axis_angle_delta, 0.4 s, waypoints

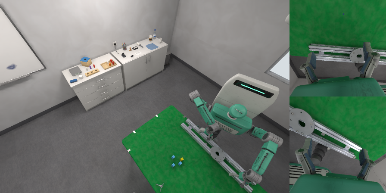R 370 -155 251, 0 0 -100, 0 -100 0, 116. L 580 228 219, 0 0 -100, 0 -100 0, 116. Base. Camera 1178 -427 1582, -52 -32 -79, -56 83 3

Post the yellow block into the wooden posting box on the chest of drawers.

right position: 2.1 -0.6 -1.4; rotation: -0.47 -0.88 0.05 0.1; gripper: 10.7
left position: 0.0 0.0 0.0; rotation: -0.56 -0.83 -0.02 0.1
base: 0.1 0.0 0.0
